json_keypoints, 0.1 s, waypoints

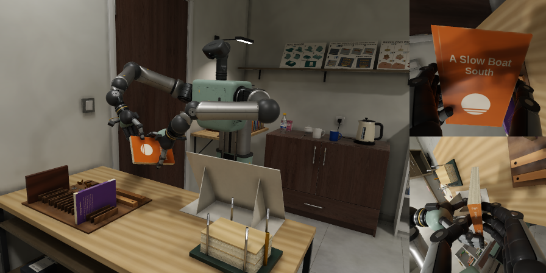R 571 -45 303, -13 66 -74, -9 -75 -66, 11, tips 0 -15 144, 23 13 147, 0 14 146, -23 14 147. L 527 10 251, -8 -77 -64, 29 59 -75, 126, tips 0 79 143, 23 -77 145, 0 -78 145, -23 -77 145. Base. Camera 1349 1002 592, -74 -64 -21, -66 75 4
{"right": {"points": [586.3, -124.7, 391.8, 572.6, -33.4, 313.6, 569.9, -56.6, 293.2], "thumb": [0.0, -15.2, 144.2], "index": [23.0, 13.3, 146.8], "middle": [0.0, 13.5, 146.4], "ring": [-23.0, 13.6, 147.1]}, "left": {"points": [537.1, 101.6, 327.5, 548.3, 52.8, 196.3, 505.9, -33.7, 306.1], "thumb": [0.0, 79.1, 142.8], "index": [23.0, -76.8, 144.9], "middle": [0.0, -77.6, 144.7], "ring": [-23.0, -77.0, 144.9]}, "base": [0.0, 0.0, 0.000]}

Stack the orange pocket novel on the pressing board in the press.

{"right": {"points": [586.0, -125.0, 392.1, 572.1, -37.5, 310.5, 570.5, -52.4, 297.3], "thumb": [0.0, 10.2, 130.8], "index": [23.0, -1.5, 141.0], "middle": [0.0, -0.8, 140.7], "ring": [-23.0, -3.6, 140.0]}, "left": {"points": [537.6, 101.4, 327.4, 548.0, 52.1, 196.8, 507.0, -33.3, 305.3], "thumb": [0.0, 70.5, 144.9], "index": [23.0, -67.2, 146.5], "middle": [0.0, -67.8, 146.3], "ring": [-23.0, -67.8, 146.5]}, "base": [0.0, 0.1, 0.000]}
